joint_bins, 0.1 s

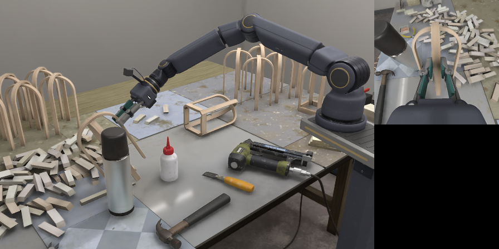R joints -12 73 46 67 21 32 90, 528 497 227, -13 82 -56, 99 13 -5, 16. Camera -546 820 736, 80 -42 -44, -47 -88 -1

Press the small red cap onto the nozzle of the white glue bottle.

131 127 129 133 128 124 125 0
